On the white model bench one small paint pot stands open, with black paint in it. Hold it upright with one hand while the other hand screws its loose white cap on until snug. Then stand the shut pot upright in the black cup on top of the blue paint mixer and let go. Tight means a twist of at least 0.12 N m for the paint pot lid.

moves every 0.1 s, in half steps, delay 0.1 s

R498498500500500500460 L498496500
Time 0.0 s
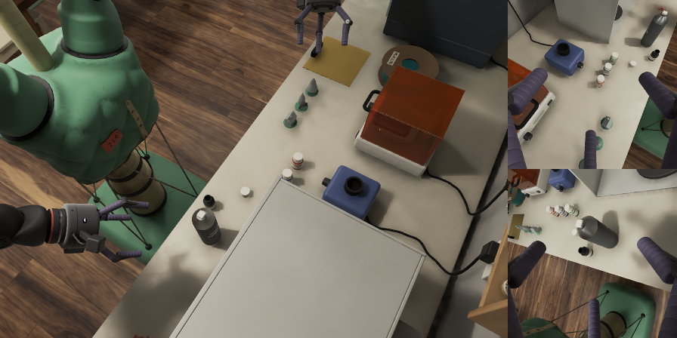C562 R432683317576562521512518402102e350568323 L533664417493556417412457479102e466579477

R497496506496492499460
R498496512490480498460
R499494520485468496500
R500496524481462495500
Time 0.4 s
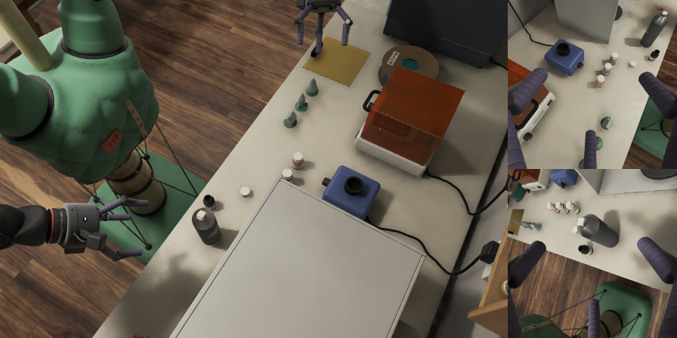C562 R432683318575562524518515403102e350568323 L533664417493556417412457479102e466579477

R502496529477454494460
R503496533470446495469
R504496537466438495500
R504498541462432494500
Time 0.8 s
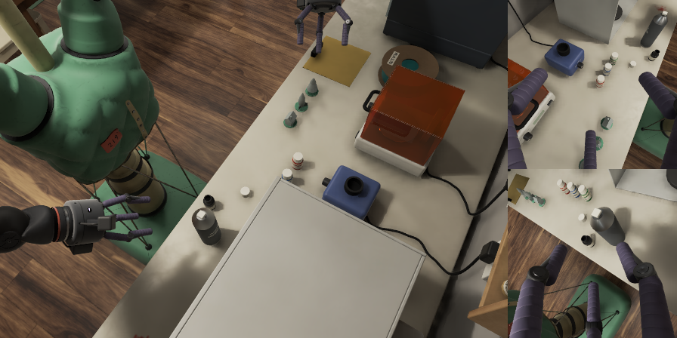C562 R433683323569564534544500410062e352568323 L533664417493556417412457479102e466579477

R503500543462430494500
R504504541462430494500
R506506539460430494500
R508508540460430494500
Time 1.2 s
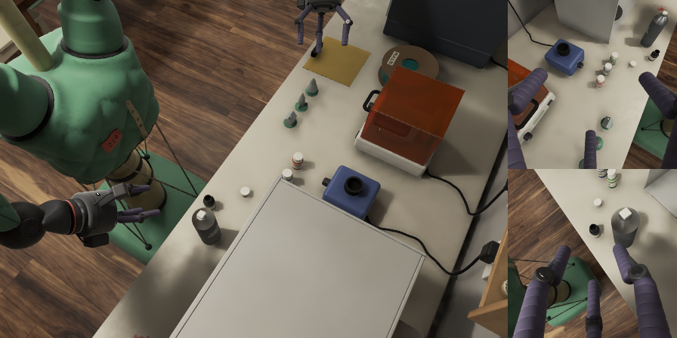C562 R434683330555571544575482436054e356567323 L533664417493556417412457479102e466579477

R508508538458430495500
R508512538458430495500
R510514536456432495500
R512518536456432495500
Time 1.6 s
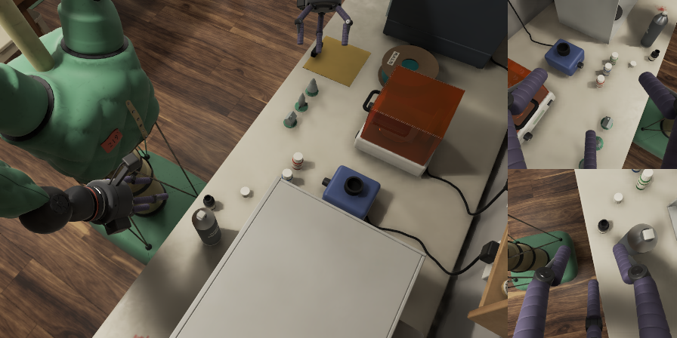C562 R436685336539580545592468476054e362566325 L533664417493556417412457479102e466579477

R514520537456434497500
R517522535456434497500
R519526533454434497500
R519530531452434494500
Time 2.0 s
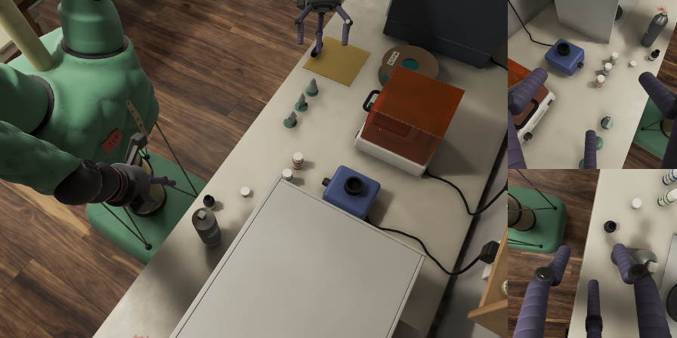C562 R438689342525590536592466521054e369565328 L533664417493556417412457479102e466579477

R524532530450436494500
R526536530450436494500
R528540529450438494500
R530544527448440494500
